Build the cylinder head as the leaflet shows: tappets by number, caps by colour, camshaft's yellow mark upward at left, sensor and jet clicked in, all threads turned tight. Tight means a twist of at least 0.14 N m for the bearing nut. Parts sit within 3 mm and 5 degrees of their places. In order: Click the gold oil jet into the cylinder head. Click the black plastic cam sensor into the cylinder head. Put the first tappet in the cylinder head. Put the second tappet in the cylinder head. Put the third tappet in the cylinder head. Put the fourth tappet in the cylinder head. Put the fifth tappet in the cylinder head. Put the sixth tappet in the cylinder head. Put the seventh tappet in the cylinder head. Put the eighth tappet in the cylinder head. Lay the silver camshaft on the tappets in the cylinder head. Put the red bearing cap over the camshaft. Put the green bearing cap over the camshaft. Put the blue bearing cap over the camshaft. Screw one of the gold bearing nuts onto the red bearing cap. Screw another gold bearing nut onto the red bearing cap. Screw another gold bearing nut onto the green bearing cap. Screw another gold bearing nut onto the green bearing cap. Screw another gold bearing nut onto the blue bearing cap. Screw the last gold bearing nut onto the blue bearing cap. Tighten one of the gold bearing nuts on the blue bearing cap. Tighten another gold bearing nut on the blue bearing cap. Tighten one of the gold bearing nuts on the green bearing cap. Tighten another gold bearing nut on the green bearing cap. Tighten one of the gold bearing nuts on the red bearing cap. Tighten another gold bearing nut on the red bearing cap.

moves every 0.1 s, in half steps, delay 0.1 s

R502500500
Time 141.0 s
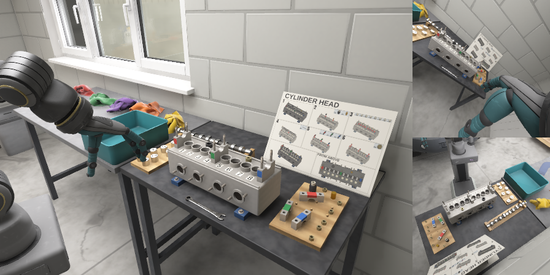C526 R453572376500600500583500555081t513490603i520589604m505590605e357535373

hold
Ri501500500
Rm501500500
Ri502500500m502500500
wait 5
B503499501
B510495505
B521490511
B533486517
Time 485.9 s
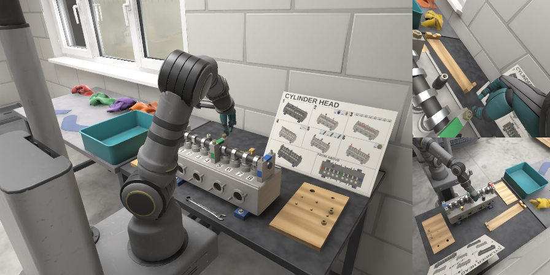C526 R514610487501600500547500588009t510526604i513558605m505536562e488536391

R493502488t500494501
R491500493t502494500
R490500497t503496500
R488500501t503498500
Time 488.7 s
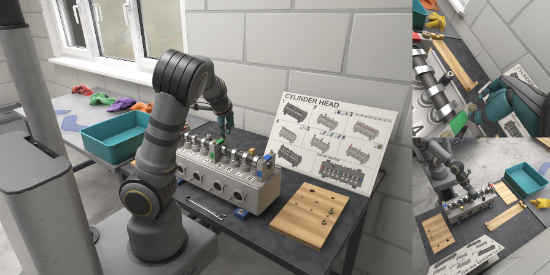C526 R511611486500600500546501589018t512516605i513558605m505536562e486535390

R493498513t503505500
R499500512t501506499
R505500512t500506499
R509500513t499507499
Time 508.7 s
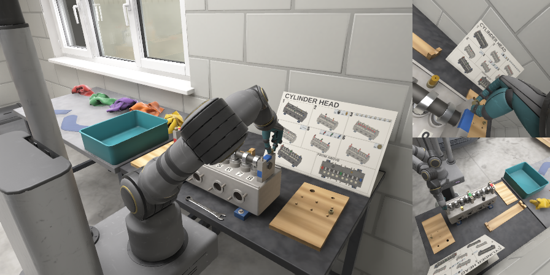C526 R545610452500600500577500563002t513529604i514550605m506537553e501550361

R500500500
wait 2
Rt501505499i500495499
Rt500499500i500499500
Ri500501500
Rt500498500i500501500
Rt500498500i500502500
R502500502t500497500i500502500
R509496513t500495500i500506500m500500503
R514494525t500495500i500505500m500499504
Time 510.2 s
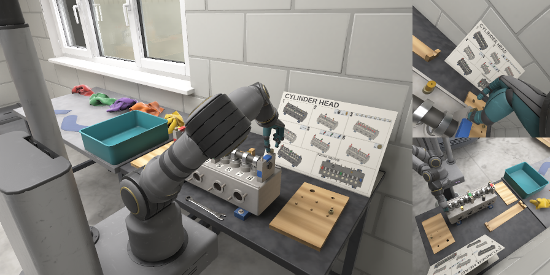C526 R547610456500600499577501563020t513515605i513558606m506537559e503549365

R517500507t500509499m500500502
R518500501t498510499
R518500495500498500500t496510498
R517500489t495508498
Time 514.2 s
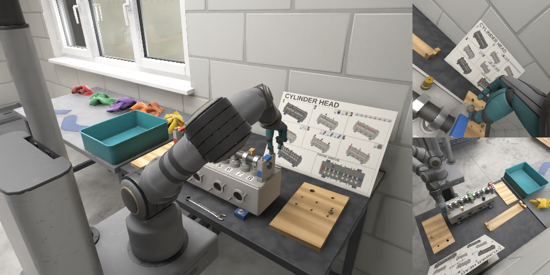C526 R548610454500600499576501565020t513515605i513558606m506537562e503550363

R499500514t502503499
R501500512t501503499
R507500510t500504499
R511500509500498500500t498505499
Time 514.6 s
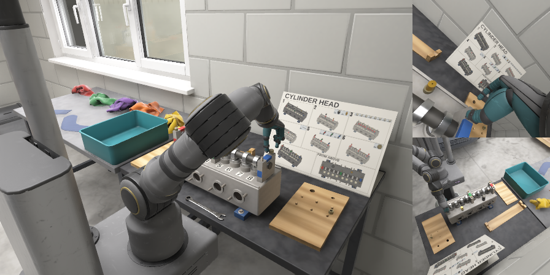C526 R547610457500600499576501565018t517516605i513558606m506537562e503550365

R516500505t497505500
R516500501t496505500
R516500495
R515500491t493505499e505508492
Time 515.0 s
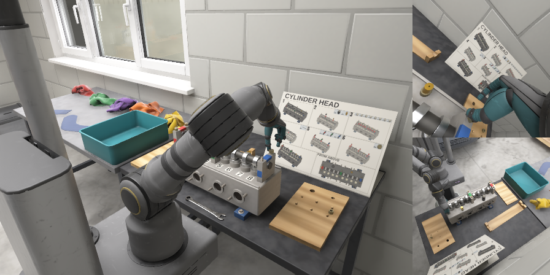C526 R549610458499600499576501565015t519519605i513558606m506537562e504550366

R511500485t491504499e503508486
R509500483t489502499
R503502484t488499500
R497502488t492495500
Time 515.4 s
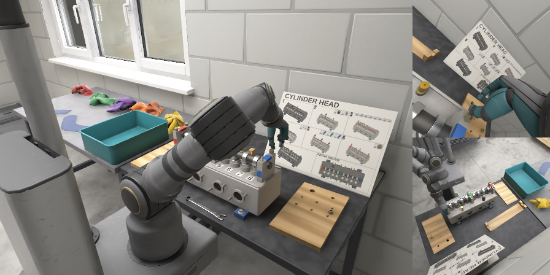C526 R550610456500600500576501565007t513528603i513558606m506537562e505551364

Rt496494501
R496500496t501495501
R498500496t504497501
R496500496t505498501
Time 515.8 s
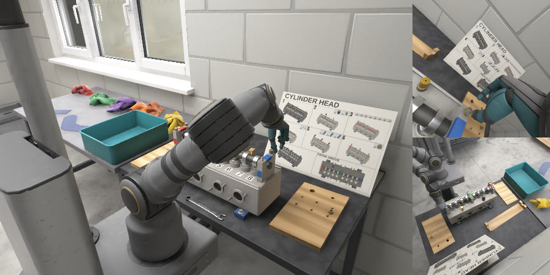C526 R550610455500600499576501565012t508522604i513558606m506537562e504551363

R494500498t505498501
R490500501t505498501
R488500503t506497501
R486500507t507497500
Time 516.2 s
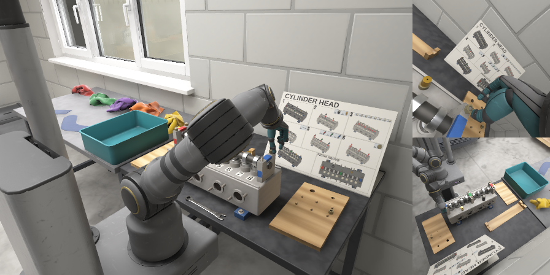C526 R549610454500600499576501565013t509522604i513558606m506537562e503551363

R489500511
R491500515t507500500
R495500516t506503500
R501500516t505505500
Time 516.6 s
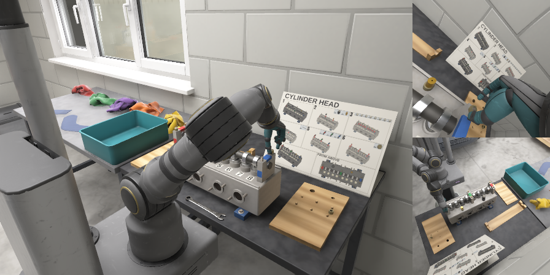C526 R547610455500600499576501565019t514516605i513558606m506537562e503550364

R507500514t502507499
R513500509502498500500
R514500505t498504499
R516500501t496503499
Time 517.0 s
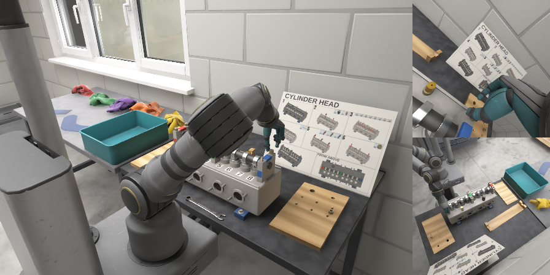C526 R548610457500600500576501566014t518521605i513558606m506537562e504550365

R514500495t495501500
R513500491t494500500
R509500487t493498501
R505500486t492496501
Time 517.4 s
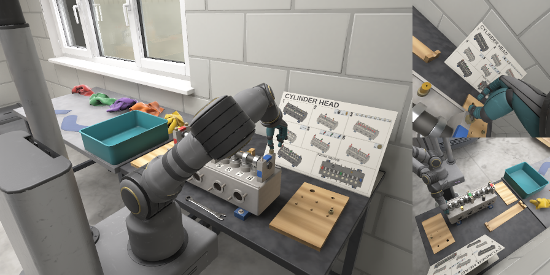C526 R550610457500600500575500566009t518525604i513558606m506537562e505551365

R499500488t494494501
Rt495493501
Rt497492501
Rt499492501
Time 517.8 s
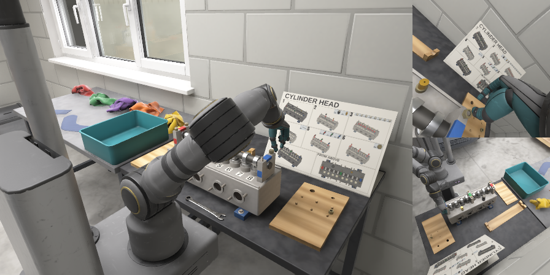C526 R551610455500600500575500566009t510526604i513558606m506537562e504551364

Rt502493501
Rt503495501
Rt504497501
R498500498t505498501
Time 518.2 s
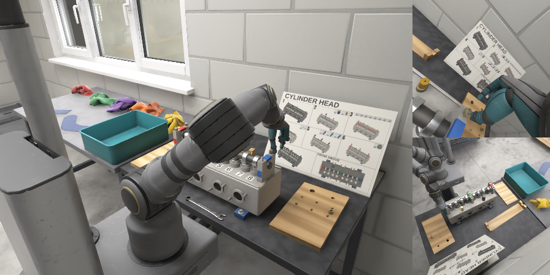C526 R550610455500600500575500566017t509518605i513558606m506537562e504551364

R494500494t505499500
R490500495t506500500
R488500497t506501500
R488500501t506501500
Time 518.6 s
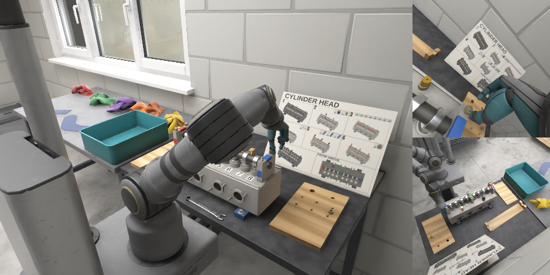C526 R549610454500600500575500566016t510518605i513558606m506537562e504551363

R488500505e500500500
R489500509t506502500e502500504
R491500513t506503500
R493500517t505505500
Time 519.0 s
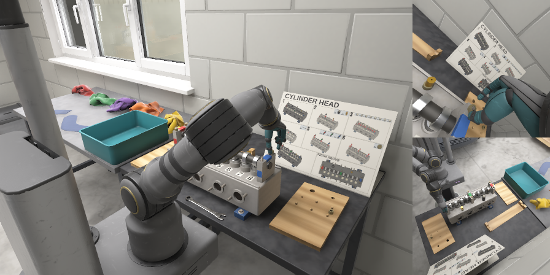C526 R547610454500600500575500566018t513516605i513558606m506537562e503551362

R499500516t504506499
R505498514t502507499
R511500509t499506499
R513500507500498500500t498504499
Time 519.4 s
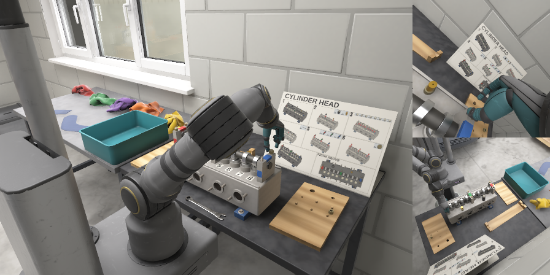C526 R547610457500600500575500566014t518521604i513558606m506537562e504550365

R516500505t497503499
R516500499t496502500
R516500493t494501500
R511500487t493500500
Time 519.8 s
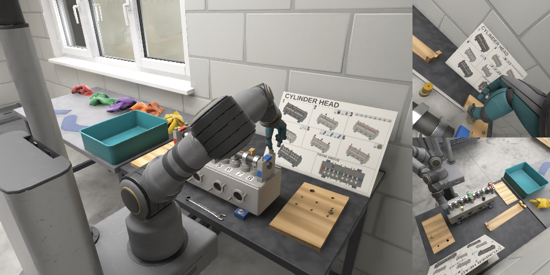C526 R549610458500600500575500567011t518524604i513558606m506537562e505551365

R507500483t492499500
R501500486t493496500
R499502490t494494501
R497502492t496492502
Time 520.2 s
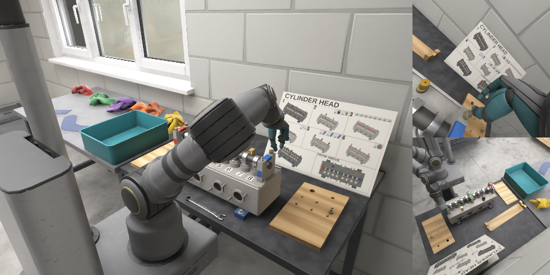C526 R550610456500600500575500567007t511527603i513558606m506537562e505551364

R496500494t498491502
R494500494t500492501
Rt502495501
R496500496t503496500
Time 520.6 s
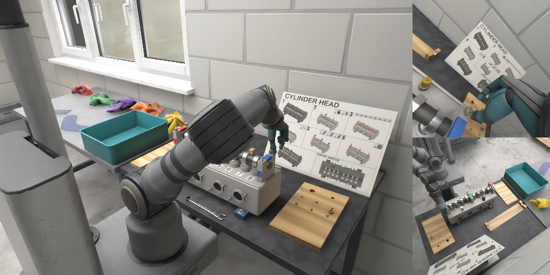C526 R550611455500600500575500567015t508520604i513558606m506537562e504551363

R492500499t504498500
R490500501t505500500
R488500505
R491500509t504503500
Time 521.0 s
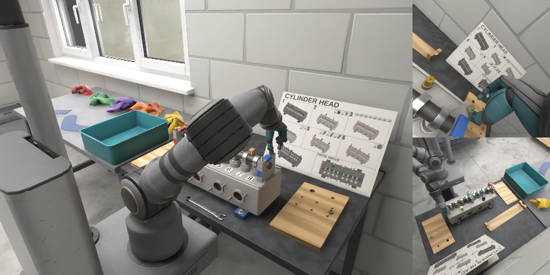C526 R548611454500600500575500567019t511516605i513558606m506537562e503551362

R493500511t504504500
R495500514t504505500
R499500514t504506499
R505500514t503507499
